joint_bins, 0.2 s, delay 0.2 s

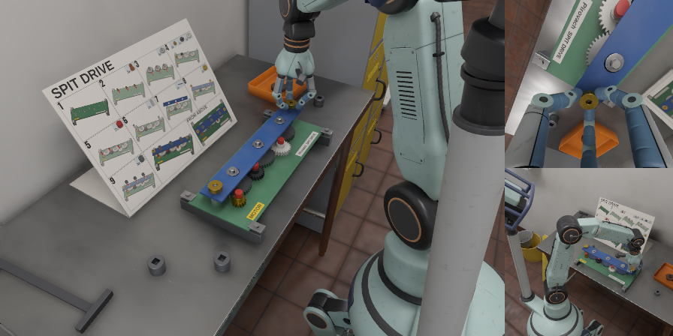R joints 37 8 105 8 59 -44, 344 -251 957, 0 1 -100, 100 7 0, 23, tips 0 -19 146, 17 8 146, -16 10 146. Torso joints 164. Base. Camera 9 547 1499, 36 -65 -67, -87 -50 1

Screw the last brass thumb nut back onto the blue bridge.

127 128 129 127 127 220 14 128 128 128 128 128 128 128 128 128 128 128 128 128
